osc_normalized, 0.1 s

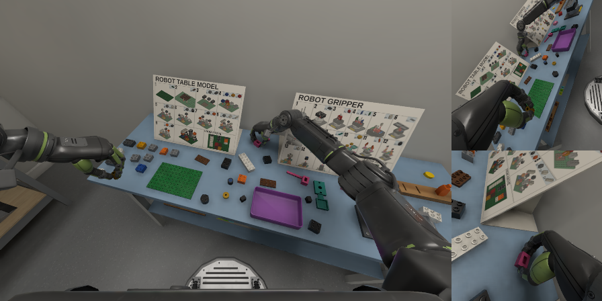R 644 -157 843, 1 -1 -100, 76 65 0, 27, tips 15 26 124, 24 69 125, 6 69 125, -9 40 60, -21 40 54. L 336 303 1039, 0 1 -100, -64 77 0, 3, tips 15 -38 124, 23 -56 125, 6 -57 125, -10 -43 57, -22 -42 52. Base. Head 0 49. Camera 101 1 1402, 66 0 -75, 0 -100 0

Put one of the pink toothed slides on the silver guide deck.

[-0.014, 0.001, 0.086, 0.000, 0.000, 0.000, 0.74, 0.000, 0.000, 0.000, 0.000, 0.000, 0.000, 0.000, 0.000, 0.000, 0.001, 0.006, -0.015, -0.002, 0.005, -0.007, 0.029, -0.075, -0.001, -0.001, 0.001, -0.040, 1.00, 0.000, 0.000, 0.000, -0.002, 0.009, -0.001, -0.002, 0.007, -0.006, 0.000, 0.000, 0.000, 0.000, 0.000, 0.000, 0.000, 0.000, 0.000, 0.000, 0.000]
